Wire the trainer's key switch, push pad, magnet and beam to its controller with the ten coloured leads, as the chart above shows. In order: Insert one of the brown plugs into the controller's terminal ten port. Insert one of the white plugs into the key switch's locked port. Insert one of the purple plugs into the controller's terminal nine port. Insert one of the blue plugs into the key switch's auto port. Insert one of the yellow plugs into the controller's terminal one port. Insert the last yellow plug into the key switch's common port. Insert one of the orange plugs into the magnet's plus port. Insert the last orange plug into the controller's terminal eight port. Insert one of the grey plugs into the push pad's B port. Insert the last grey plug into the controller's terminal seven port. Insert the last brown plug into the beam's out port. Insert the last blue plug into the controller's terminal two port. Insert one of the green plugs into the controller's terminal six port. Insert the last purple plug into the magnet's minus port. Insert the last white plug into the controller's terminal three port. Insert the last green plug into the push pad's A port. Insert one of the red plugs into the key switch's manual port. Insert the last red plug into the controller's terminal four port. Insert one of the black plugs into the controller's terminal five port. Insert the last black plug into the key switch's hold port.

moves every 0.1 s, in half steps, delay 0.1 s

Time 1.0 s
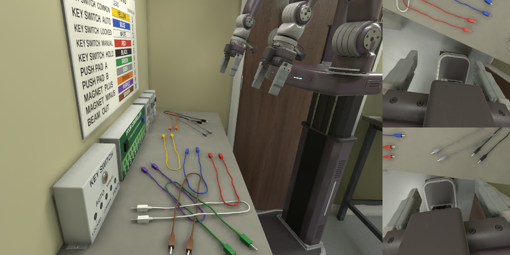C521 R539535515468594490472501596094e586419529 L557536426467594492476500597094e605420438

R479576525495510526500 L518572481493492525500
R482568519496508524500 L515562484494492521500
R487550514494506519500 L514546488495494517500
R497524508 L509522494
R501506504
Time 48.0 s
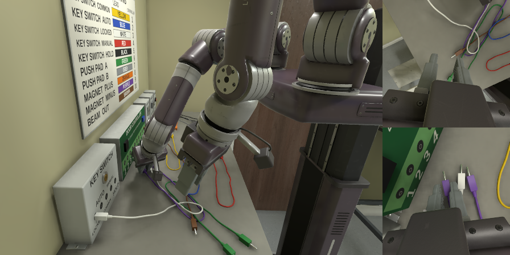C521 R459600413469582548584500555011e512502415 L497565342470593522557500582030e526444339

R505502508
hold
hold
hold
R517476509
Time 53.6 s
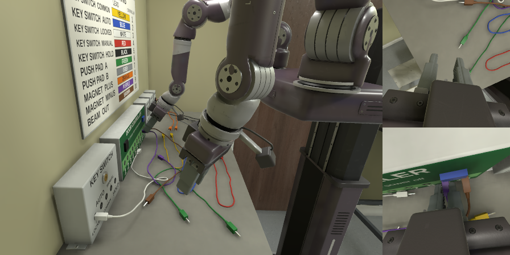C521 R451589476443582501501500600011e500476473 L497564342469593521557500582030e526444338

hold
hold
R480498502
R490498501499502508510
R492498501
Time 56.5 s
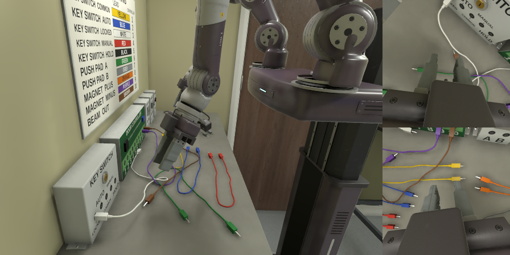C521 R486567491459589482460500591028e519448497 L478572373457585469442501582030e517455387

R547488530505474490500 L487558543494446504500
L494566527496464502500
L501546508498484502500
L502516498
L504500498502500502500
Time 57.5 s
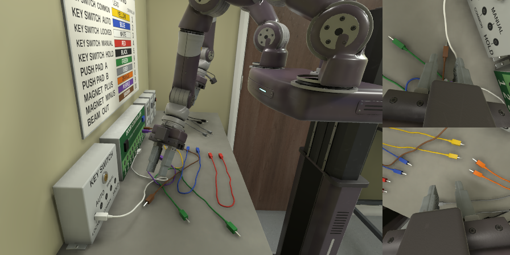C521 R496565499470593478442501582031e524444504 L475585384471582450413500550030e508472404

hold
hold
hold
L495522486500496500494
L488546473500492500491
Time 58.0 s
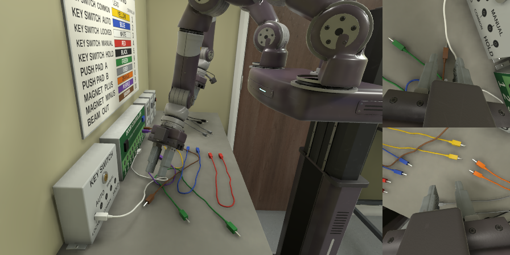C521 R496564499469593478442501582031e524444503 L474585383471582450413500550028e507474403

L488556473500492500500
R502498496 L493550483500494502500
L499538490
L502524496
L502516500
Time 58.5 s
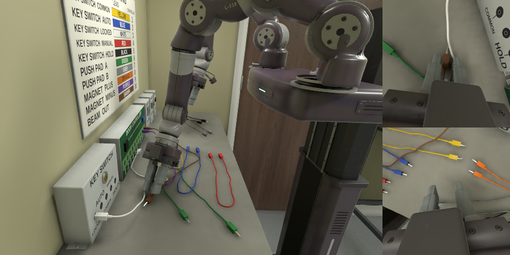C521 R496564499469593478442500582031e524443503 L472597379474582448411500545021e504484401

L502512500502500500495
L502508498
L500506498
L500504500
L502504500
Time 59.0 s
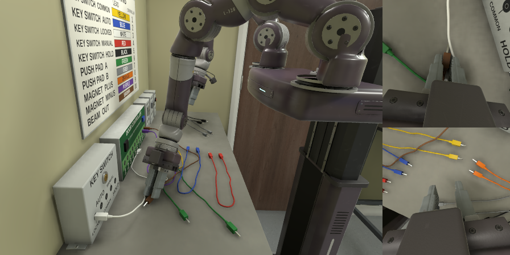C521 R496564499470593478442500582031e524443503 L471601379474582449411500545016e504488401

L502504498
hold
L502500498
L502500498500500500484
hold
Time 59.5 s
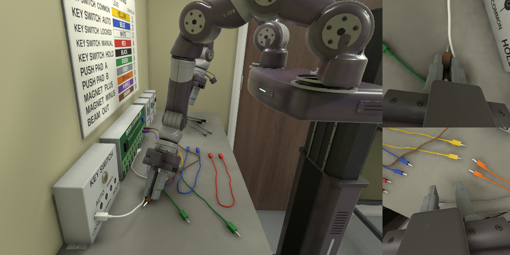C521 R496564499469593478442500582031e524443503 L471602379474582449411500545016e504488401

hold
hold
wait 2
L515476481500492500500
L529452460500482500500
L549454432500468500500
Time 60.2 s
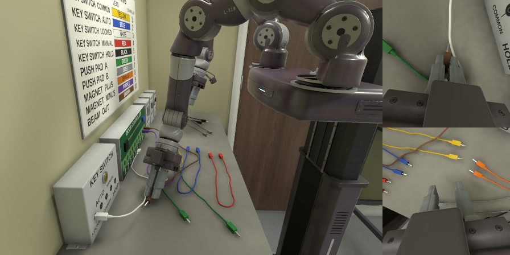C521 R496565499470593478442501582031e524444503 L474597376477582448408500540011e504483399

L569470412498456500500
L590482415498446500500
L605488432498442500500
L617496457498444500500
L615504477498448498500
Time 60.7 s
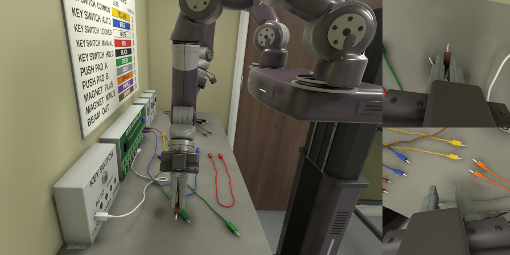C521 R496564499470593478442501582031e524444503 L494593358499582443400499500011e503478390

L583524489498464498500
L544542495500482500500
L516538497500492500500
L506524500
hold
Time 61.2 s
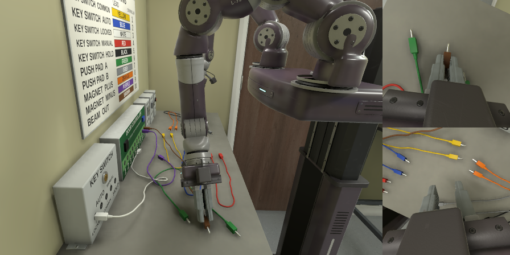C521 R496564499470593478442500582031e524444503 L508601356513581443403500478011e503485389

hold
L502498498
hold
L502500498500500500519
hold
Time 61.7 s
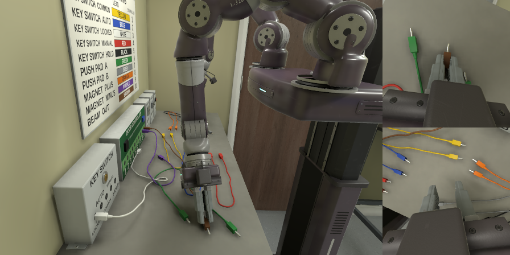C521 R496564499469593478442500582031e524444503 L508601356513582444402500478025e503486389

hold
hold
L502494500
L500474502
L498450504
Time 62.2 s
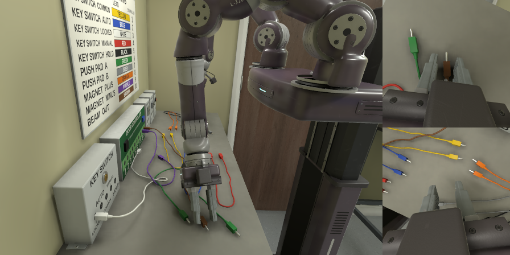C521 R496564499469593478442500582031e524444503 L508600357513582444402500478030e503485389

L499436510
L497432516
L496434522
L496444522
L499466514
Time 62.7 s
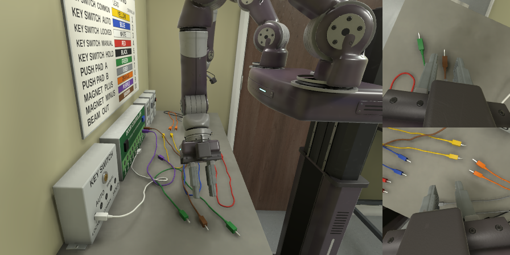C521 R496564499469593478442501582031e524444503 L507583362512582444402500478030e507467392

hold
hold
hold
L502498498
hold
hold
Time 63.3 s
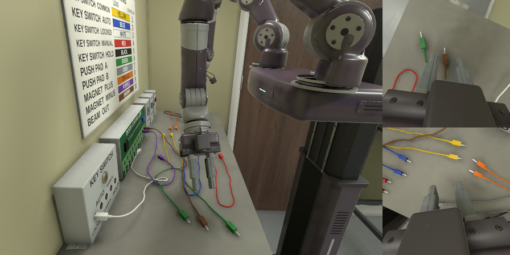C521 R496564499470593478442500582031e524444503 L507581362513582444402500478030e507466393

hold
L497496514502520500500
L488494531502540500500
L484494545500558500500
L480494554500568500500
L479492562502572500500
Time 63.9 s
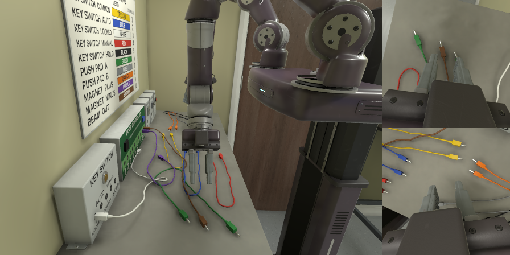C521 R496564499470593478442500582031e524444503 L505581368499582442400500503030e511465399

L479492564502574500500
L481494564502574500500
L483494564502574500500
L485492565502574500500
L487492569502574500500
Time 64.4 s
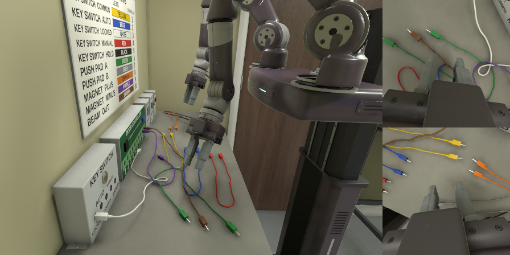C521 R496564499470593478442501582031e524444503 L499579387460582458429501570030e525462411

L490494571502574500500e536494497
L492494571502574500500
L496494571502574500500
L498492570502574498500
L502494572502574498500
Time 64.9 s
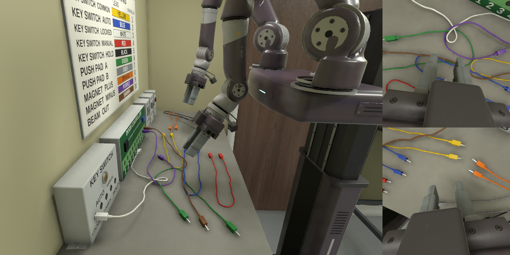C521 R496564499469593478442500582031e524444503 L497577404443582489481501598030e531461410

L506494572504574500500
L512494571504576500500
L514492571504576498500
L519494569502574498500
L523494568502574500500
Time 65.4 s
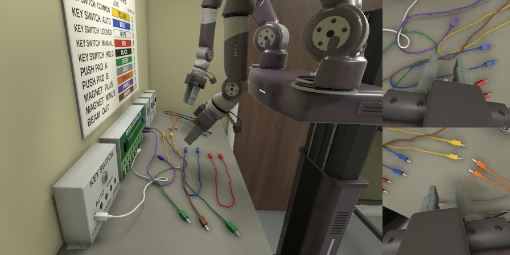C521 R496564499469593478442501582031e524444503 L499576424449582527547500588030e531460406

L525498568502576500500
L527502564502576498500
L527510564502576498500
L527522560504572498500
L522540544504556498500
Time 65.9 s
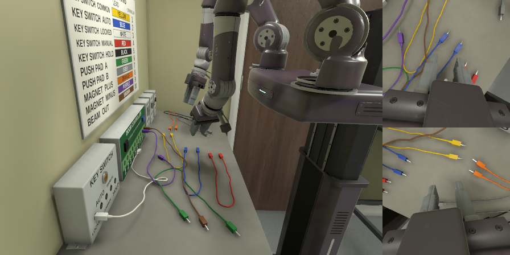C521 R496564499469593478442500582031e524444503 L506576442478582552592501539030e527461405

L516550529502540498500
L509534513502522500500
hold
L500500498
L502500498500500500500
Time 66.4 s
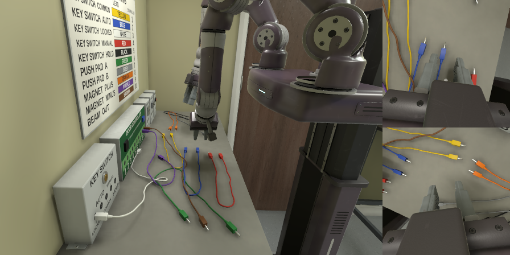C521 R496564499469593478442500582031e524444503 L509585450496582557600500508030e521470409

hold
L500498498
L498502500
L497522512500502500500
L494544525500506500500
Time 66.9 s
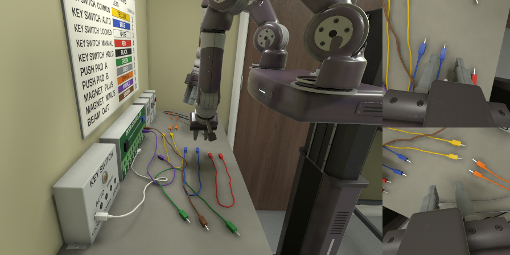C521 R496564499469593478442500582031e524444503 L509585450496582557600500508030e520470409

L494552523
L495550514500504502500
L500536504
L502524500
L504514498
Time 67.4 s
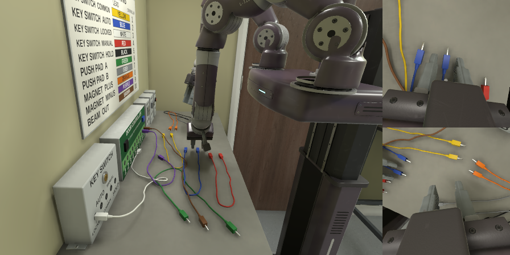C521 R496565499469593478442500582031e524444503 L507597455498582557600500504030e518482413

L502512498500500500486
L502508498
L502506498
L502504498
L502504498
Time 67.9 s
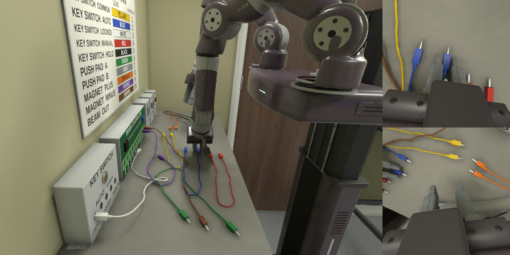C521 R496564499469593478442500582031e524444503 L507601455498582557600500504016e518486414

L502502498
L502502498
hold
L502500498500500500484
hold
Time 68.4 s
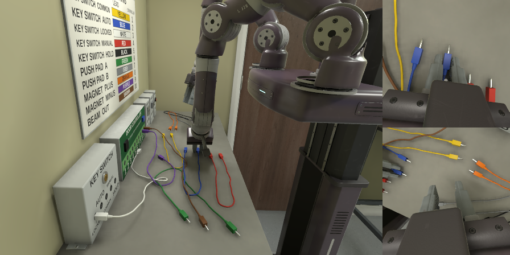C521 R496564499469593478442500582031e524444503 L507602455498582557600500504016e518486414

hold
hold
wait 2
L499470490500496500500
L494438476500488500500
L482422451500476500500
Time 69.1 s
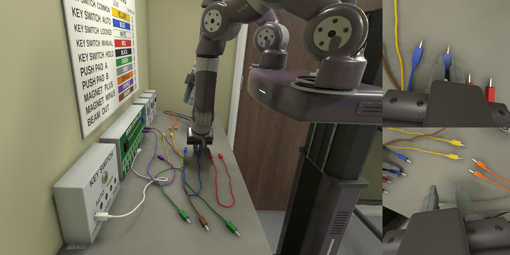C521 R496565499470593478442501582031e524444503 L507600454497582557600500505011e518485413

L474424426500466500500
L467436406500458500500
L462450395500452500500
L459462389498448500500
L461468387498448500500
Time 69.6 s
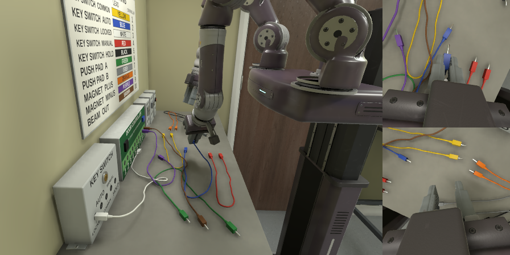C521 R496564499469593478442501582031e524444503 L500582434480582554593499536011e518467399

L461472385498446500500
L461476385498446500500
L461480381498446500500
L460486379496446500500
L460490379496446500500
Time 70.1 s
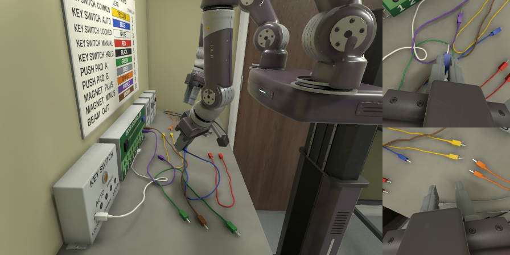C521 R496564499469593478442501582031e524444503 L489575404458582539567499574011e518459381

L460492377498444500500
L458496377498444500500
L454498379498446500500
L447502386496448500500
L438504399496454500500
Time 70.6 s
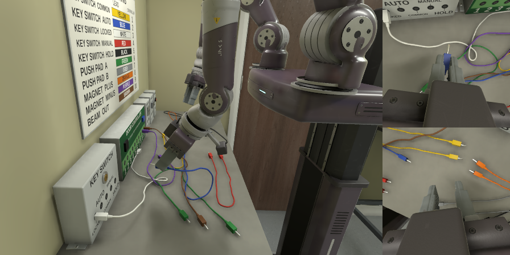C521 R496564499469593478442500582031e524444503 L478574373446583515525499597011e518458365

L434506427498466500500
L436506457498480500500
L460502479
hold
hold
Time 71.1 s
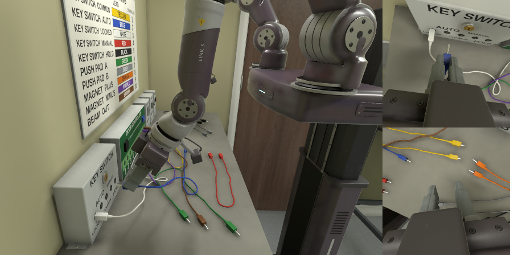C521 R496564499470593478442500582031e524444503 L463576357444583500500500600011e514462360

hold
L498522498
L492544499
L486554499
L480550498
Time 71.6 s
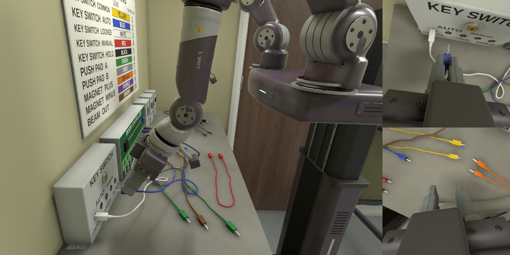C521 R496564499469593478442500582031e524444503 L462581357444583500500500600011e512466360

L478538498
L476524498
L478512500
L480504500
L482500499
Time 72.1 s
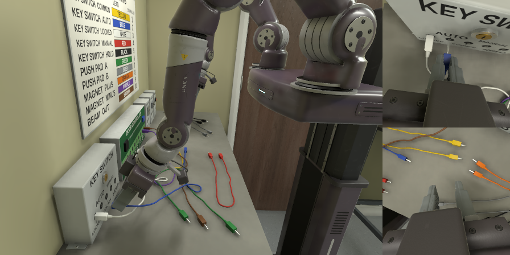C521 R496564499469593478442500582031e524444503 L455590357444583500500500600011e507476360

L482498499
hold
hold
hold
L494496498
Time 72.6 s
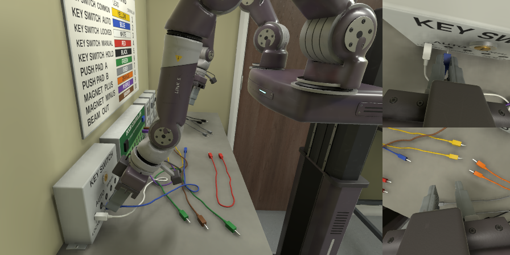C521 R496564499469593478442500582031e524444503 L453590357445583500500500600011e507477360

L488496499
L484496499
L482496499
L484496499
L480496500
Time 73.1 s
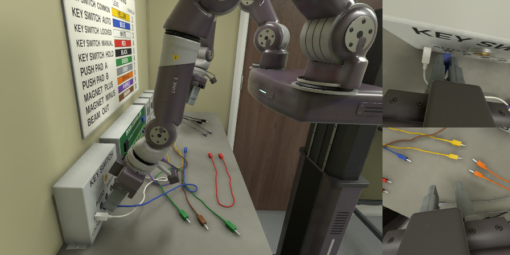C521 R496564499469593478442500582031e524444503 L451590357445584500500500600011e506477361

L478498498
L476498498
L480498498
L478496498
L474496498
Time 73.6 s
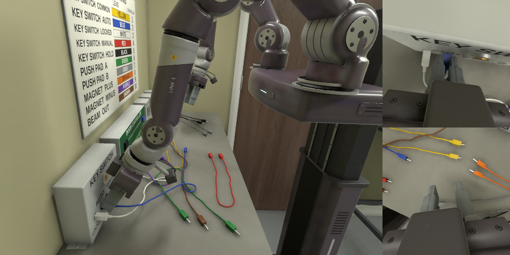C521 R497564499469593478442500582031e524444503 L450590357446584500500500600011e505478361

L472496498
hold
L470496498500500506500
hold
hold
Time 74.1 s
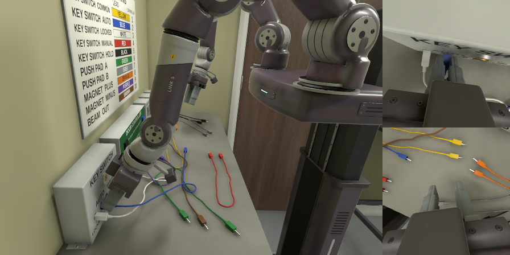C521 R497564499469593478442500582031e524444503 L450590357447585500500500600011e505478361

L482496497
L492496499500500506510
L494496498
hold
hold
